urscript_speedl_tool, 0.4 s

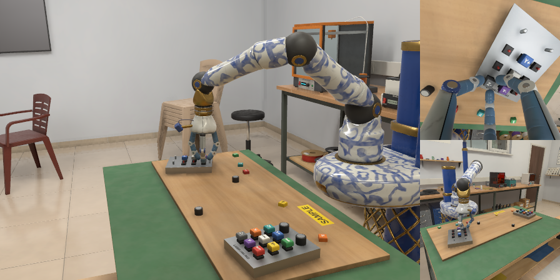R -36 400 1302, -4 100 4, 5 -4 100, 25, tips 0 -20 147, 18 10 147, -18 10 147. Base. Camera 462, -1 25 97, 100 4 0

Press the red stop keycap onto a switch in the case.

speedl(in_tool([-0.015, -0.004, -0.039, 0.01, 0.01, -0.14]), a=5)
rq_move(205)
set_thumb([0.000, -0.005, 0.000])
set_index([0.002, 0.002, 0.000])
set_middle([-0.002, 0.002, 0.000])
set_base([0.000, 0.000, 0.000])
